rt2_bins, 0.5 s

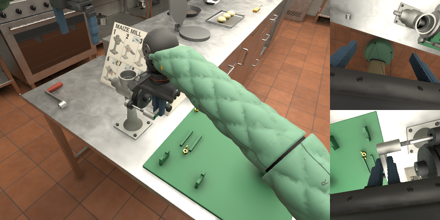R 659 -221 193, 0 0 -100, 9 100 0, 10. L 641 38 378, 0 0 -100, 0 -100 0, 110. Base. Camera 267 -444 620, 65 33 -69, 49 -87 4

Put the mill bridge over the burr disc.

0 129 135 128 128 128 128 255 128 128 128 128 128 128 0 128 128 128
